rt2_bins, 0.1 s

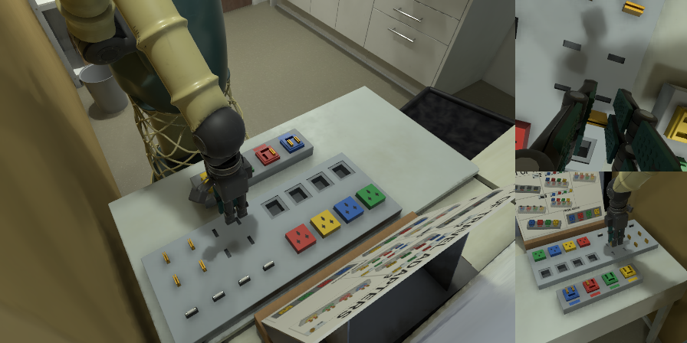R 693 -168 101, 0 -1 -100, -100 4 0, 21. Camera 1062 -315 705, -55 32 -77, 55 84 -4

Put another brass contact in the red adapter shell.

0 116 143 128 128 128 128 254
